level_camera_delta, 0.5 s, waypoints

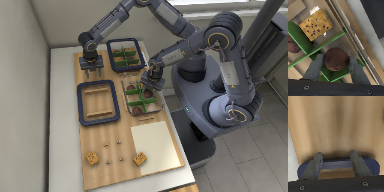R -192 810 689, 0 100 0, 97 0 25, 52. L 105 814 597, -7 100 -1, 92 6 -40, 48. Base. Camera 877, 8 81 57, 100 -10 0

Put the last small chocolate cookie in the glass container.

R500500500 L501532500500500500503 B500500500
